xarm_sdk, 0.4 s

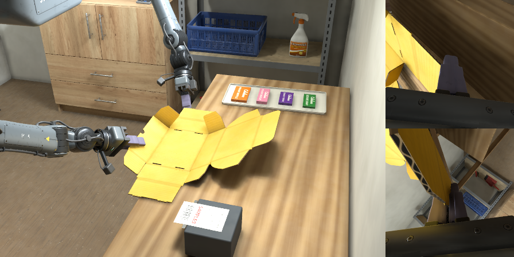R 290 -11 37, 50 75 -44, -66 0 -75, 7. L 348 299 -9, 31 -63 -71, 0 74 -67, 0. Base. Camera 806 -1051 784, -26 81 -52, 95 30 -2
right.set_servo_cartesian([290.1, -11.0, 37.2, -120.4, 29.8, -50.2])
right.set_gripper_position(63)
left.set_servo_cartesian([347.5, 299.3, -8.9, -136.7, 13.2, -167.7])
left.set_gripper_position(0)
base.move(0.0, 0.0, 0.0)

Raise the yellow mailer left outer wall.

right.set_servo_cartesian([289.3, -9.8, 37.0, -121.1, 29.8, -50.5])
right.set_gripper_position(0)
left.set_servo_cartesian([347.9, 260.7, 60.4, -134.5, 12.8, -166.9])
left.set_gripper_position(3)
base.move(0.0, -0.2, 0.0)
